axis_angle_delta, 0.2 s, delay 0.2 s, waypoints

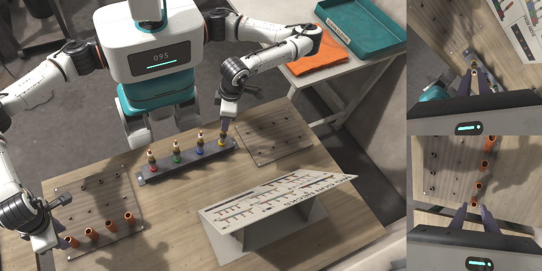R 521 -433 106, 0 0 -100, 99 14 0, 42. L 359 147 164, 0 0 -100, 88 -48 0, 17. Base. Camera 831 -149 991, -47 22 -85, 37 93 3

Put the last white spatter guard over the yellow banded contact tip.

right position: -0.1 0.0 0.0
left position: 0.0 0.0 -1.0; rotation: -0.06 -0.26 -0.96 0.5; gripper: 0.0
base: 0.0 0.0 0.0
